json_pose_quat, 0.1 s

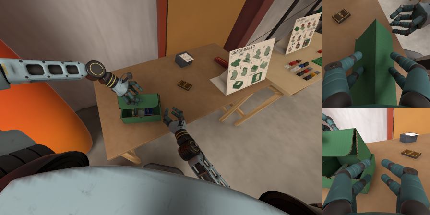R 425 15 124, 88 45 -18, 44 -89 -10, 20, tips 19 -18 131, 19 18 131, -19 18 131, -19 -18 131. L 452 194 188, 16 -62 -77, -97 -26 1, 56, tips 19 36 131, 19 -36 131, -19 -36 131, -19 36 131. Base. Head 10 57. Camera 120 13 633, 54 9 -84, 17 -98 0
{"right": {"position": [0.425, 0.015, 0.124], "rotation": [0.182, -0.756, -0.142, -0.613], "gripper": 0.020, "thumb": [0.019, -0.018, 0.131], "index": [0.019, 0.018, 0.131], "middle": [-0.019, 0.018, 0.131], "ring": [-0.019, -0.018, 0.131]}, "left": {"position": [0.452, 0.194, 0.188], "rotation": [0.209, 0.747, -0.571, 0.268], "gripper": 0.056, "thumb": [0.019, 0.036, 0.131], "index": [0.019, -0.036, 0.131], "middle": [-0.019, -0.036, 0.131], "ring": [-0.019, 0.036, 0.131]}, "base": [0.000, 0.000, 0.000], "head": [0.174, 0.996]}

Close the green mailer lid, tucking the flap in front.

{"right": {"position": [0.429, -0.028, 0.132], "rotation": [0.180, -0.754, -0.141, -0.615], "gripper": 0.019, "middle": [-0.019, 0.019, 0.131]}, "left": {"position": [0.438, 0.191, 0.167], "rotation": [0.144, 0.727, -0.593, 0.316], "thumb": [0.019, 0.035, 0.131], "middle": [-0.019, -0.037, 0.131], "ring": [-0.019, 0.034, 0.131]}}
